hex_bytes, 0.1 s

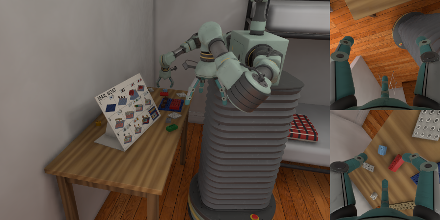R 10 622 1709, -1 88 47, 2 47 -88, 89, tips 0 -53 147, 45 26 147, -46 26 147. L 162 371 861, 0 100 0, -2 0 100, 142, tips 0 82 147, 71 -41 147, -71 -41 147. Base. Camera 714, 1 44 90, 100 -2 0

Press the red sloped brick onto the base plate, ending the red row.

8037FC80B8008008005E9800800800800800800800800800800800800800800800000800800800800800800800800800800800800
